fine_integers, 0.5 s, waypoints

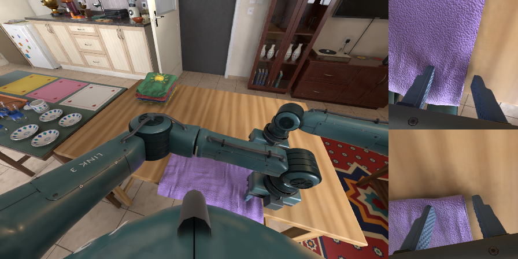R 419 -229 823, 4 14 -99, -25 -96 -15, 52. L 266 -191 822, 5 5 -100, -25 -97 -7, 52. Base. Head 0 45. Camera 111 0 1280, 71 0 -71, 0 -100 0
41878,-22923,82269,-29726,3782,-345,5213,26607,-19126,82227,-30550,3967,-697,5193,0,0,0,-3,7866

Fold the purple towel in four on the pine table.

41878,-22723,81669,-29754,3785,-367,5212,26807,-19126,81627,-30549,3964,-695,5193,-23,24,-2,-3,7874
